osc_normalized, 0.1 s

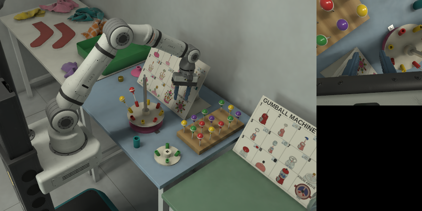R 594 -129 165, -21 -3 -98, -86 48 17, 43. Base. Camera -301 -1086 1191, 48 60 -64, 78 -62 0

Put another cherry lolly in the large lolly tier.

[0.026, -0.162, -0.032, 0.068, 0.035, -0.024, 0.22, 0.000, 0.000, 0.000]
